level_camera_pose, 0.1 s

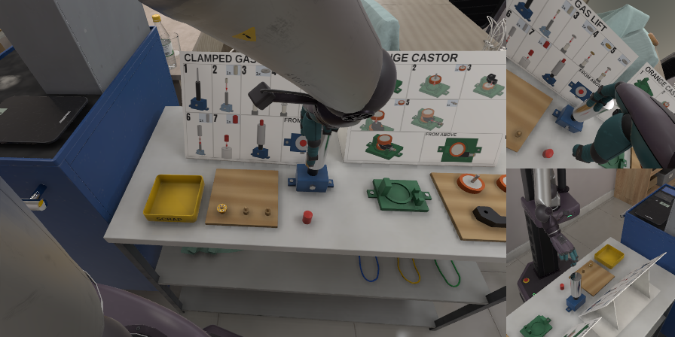R 96 360 374, 1 100 3, 7 -3 100, 64, tips 15 7 125, 24 86 125, 6 86 125, -10 40 66, -21 39 59. Camera 594, -3 75 66, 100 3 0
R524590344501600503507497600064t500500500i500500500m500500500r500500500l500500500

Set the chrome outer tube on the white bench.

R529582355500600501507499600064t500499500l500500499
